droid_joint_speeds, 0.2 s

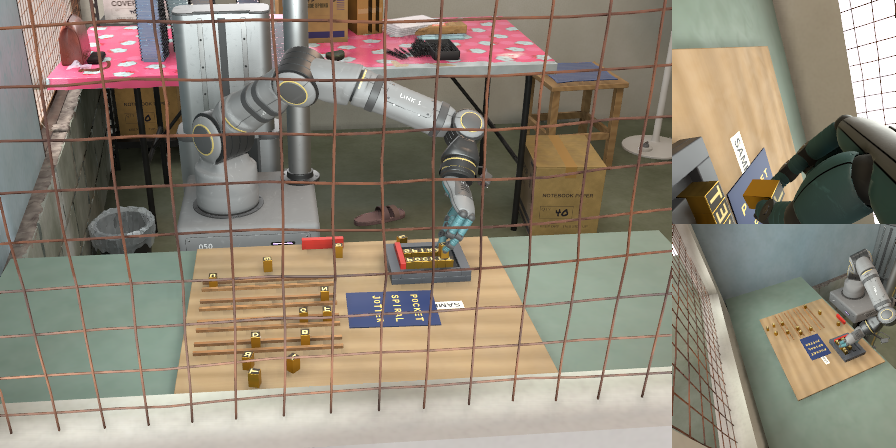R joints -42 47 34 71 -79 82 75, 424 390 84, 20 -45 -87, 98 15 15, 4, tips 13 27 104, 13 51 105, 5 37 53. Torso joints 485. Base. Camera 1624 114 743, -89 7 -45, 8 100 -1

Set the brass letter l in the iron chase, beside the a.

[-0.35, 0.22, 0.03, -0.31, 0.03, 0.51, 0.40, 1.00, 0.000, 0.000, 0.000, 0.000, 0.000, 0.000, 0.000, 0.000, 0.000, -0.002, 0.000, 0.000, 0.00]
